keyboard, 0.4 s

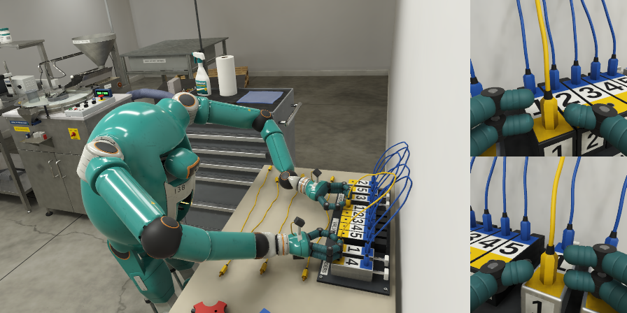R 230 671 809, 100 5 1, 1 -12 -99, 24, tips 0 -21 129, 12 20 131, -12 20 131. L 305 669 1004, 73 4 -68, -68 11 -73, 24, tips 0 21 129, 12 -20 130, -12 -20 131. Base. Camera 737, -4 43 90, 100 10 0

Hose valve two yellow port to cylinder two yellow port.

R> a47 r25 s9 k3 q7 j6 x1 L> a22 r23 w54 i8 e3 j1 x1
